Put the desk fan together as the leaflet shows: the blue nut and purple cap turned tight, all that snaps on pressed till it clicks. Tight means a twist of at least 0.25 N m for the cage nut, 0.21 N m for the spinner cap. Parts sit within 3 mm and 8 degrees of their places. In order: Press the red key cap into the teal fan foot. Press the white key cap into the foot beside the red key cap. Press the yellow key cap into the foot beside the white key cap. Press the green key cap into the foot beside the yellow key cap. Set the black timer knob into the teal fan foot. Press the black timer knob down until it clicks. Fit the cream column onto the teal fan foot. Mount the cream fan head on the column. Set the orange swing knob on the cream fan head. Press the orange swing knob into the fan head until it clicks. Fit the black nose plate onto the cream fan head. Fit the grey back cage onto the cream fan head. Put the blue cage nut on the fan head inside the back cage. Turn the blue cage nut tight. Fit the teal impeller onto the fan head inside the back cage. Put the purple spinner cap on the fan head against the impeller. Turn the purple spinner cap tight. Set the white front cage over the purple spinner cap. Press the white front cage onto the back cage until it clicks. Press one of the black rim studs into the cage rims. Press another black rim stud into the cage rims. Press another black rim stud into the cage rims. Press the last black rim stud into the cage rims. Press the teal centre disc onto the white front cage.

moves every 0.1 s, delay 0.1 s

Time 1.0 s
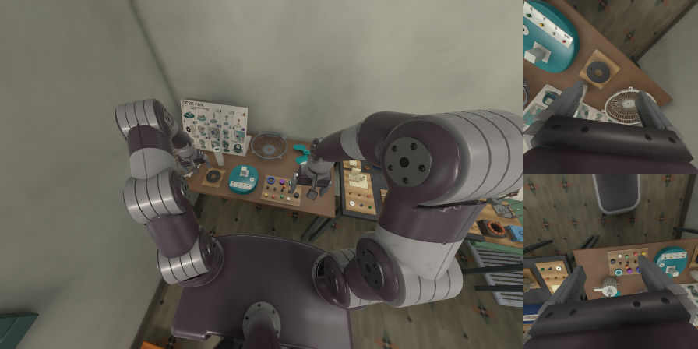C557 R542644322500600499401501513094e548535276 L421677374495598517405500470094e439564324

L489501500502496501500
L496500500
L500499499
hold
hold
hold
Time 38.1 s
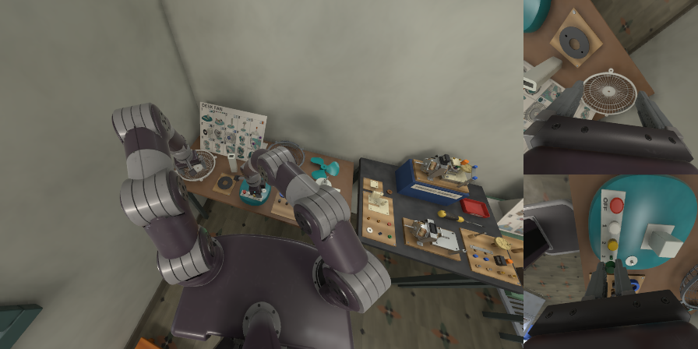C557 R499708353518598498507501600018e511596317 L417678374493598519406500465094e436566323

R501502499
R501500499
hold
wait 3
R501503500
R502508500500500499500
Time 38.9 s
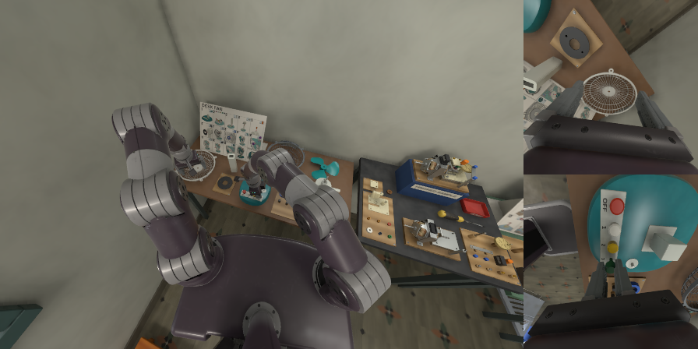C557 R499709353517598499507500600018e511597318 L417678374493598519406500465094e436566323

R502509500
R501506500
hold
R501500499
hold
hold
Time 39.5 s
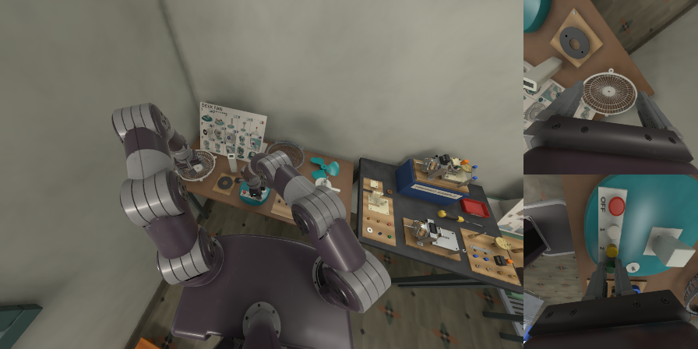C557 R499713353518598499507500600018e511601318 L417678374493598519406500465094e436566323

R500499499
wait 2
R501503499
R501506499
R501508499
R501508499
R502509499
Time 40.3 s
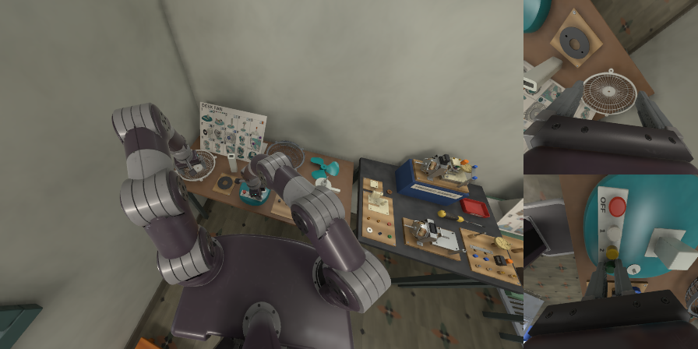C557 R499714353518598498507500600018e510603319 L417678374493598519406500465094e436566323

R502511499
hold
hold
hold
hold
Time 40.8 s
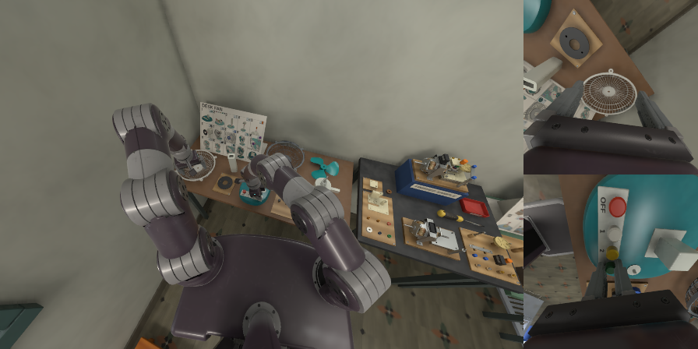C557 R499715354519598499507500600018e510604320 L417678374493598519406500465094e436566324

hold
R501505499
R501501499
R501499499
R501497499
R501496499
R501496499500500500500
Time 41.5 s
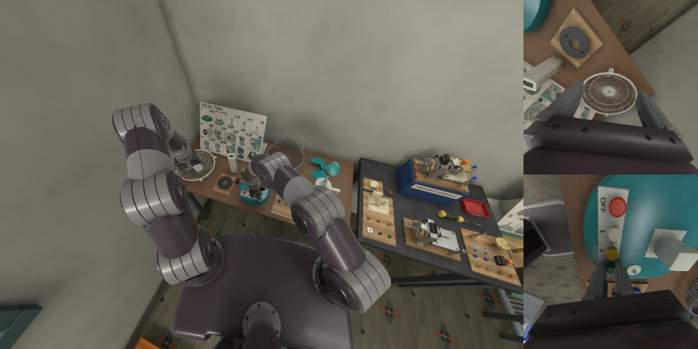C557 R499715353518598498507500600018e511603318 L417678374493598519406500465094e436566323

hold
hold
R500496499500500500522
hold
hold
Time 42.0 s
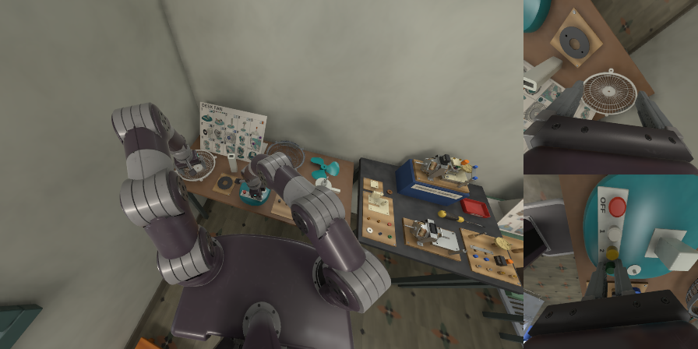C557 R499715353518598498507501600026e511602318 L417678373493598519406500465094e436566322

hold
R501498499
R500487499
R503477498501501500500
R521477493501506500500
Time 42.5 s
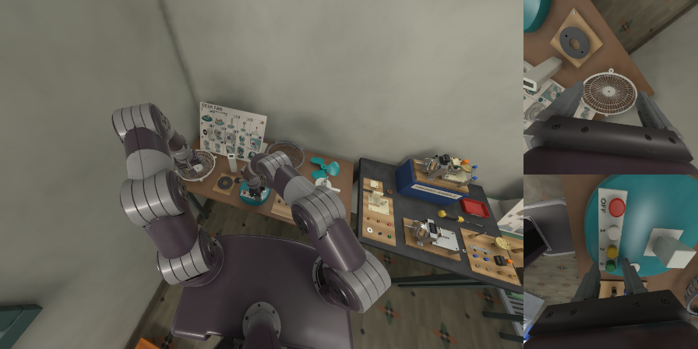C557 R499712353518598498507501600040e511600318 L417678374493598519406500465094e436566323

R542484486501511500500
R555492483501513500500
R559498482500513500500
R559501482499514500500
R558501482499514499500
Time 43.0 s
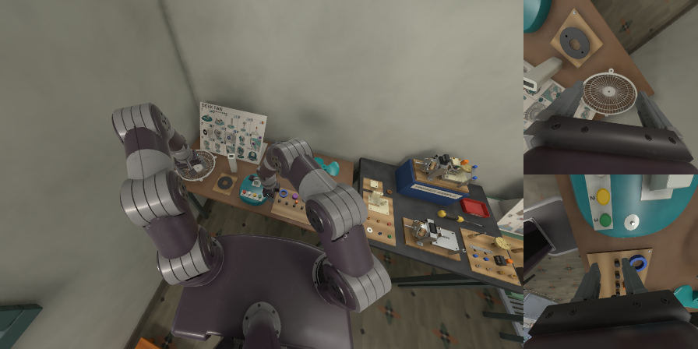C557 R519705347517598497524499597040e522587319 L417678374493598519406500465094e436566323

R559501482499514499500
R559502482499513499500
R558504482499513499500
R556507482499513499500
R546513484500511500500
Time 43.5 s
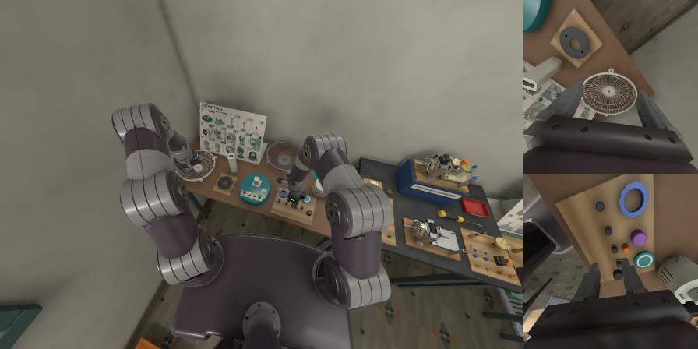C557 R548706338516598491547501589040e542584320 L417678374493598519406500465094e436566323

R534518488501508500500
R520518492501505500500
R510514496
R503508498
hold
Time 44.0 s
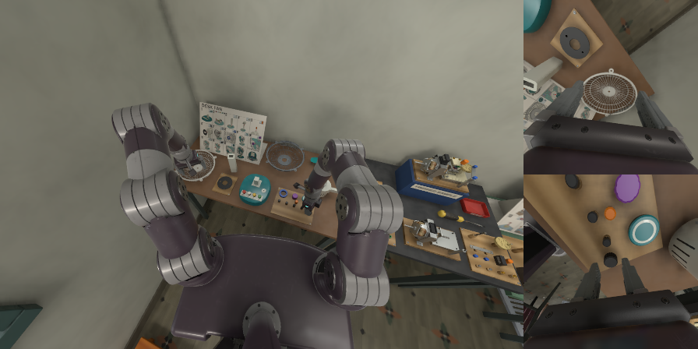C557 R563714332514599489557501582040e554590321 L417678374493598519406500465094e435566323

hold
hold
hold
R501507498500500499500
R501514497
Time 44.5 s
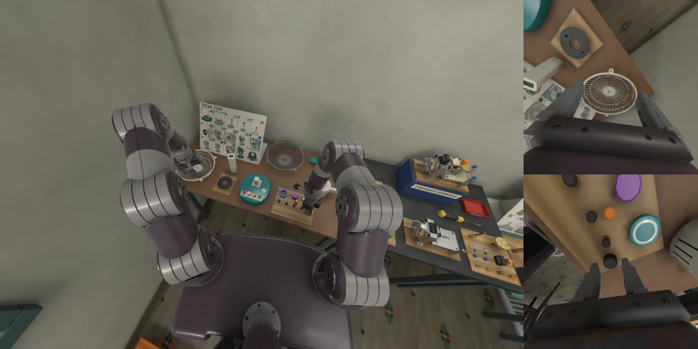C557 R563715332514598490557500582040e554591321 L417678374493598519406500465094e436566323

R502515497
R502511498
hold
R501501499
hold
